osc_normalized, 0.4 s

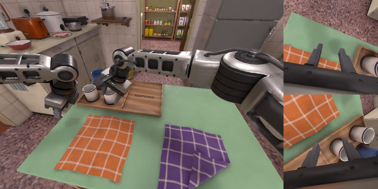R 450 213 121, 3 44 -90, 22 87 43, 57. L 346 371 120, -7 47 -88, 99 15 0, 42. Base. Camera 123 14 452, 74 13 -67, 17 -99 0

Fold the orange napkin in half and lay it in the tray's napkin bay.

[-0.122, -0.064, -0.005, 0.031, 0.321, -0.310, 0.02, 0.000, 0.000, 0.000, 0.000, 0.000, 0.000, 0.24, 0.000, 0.000, 0.000]
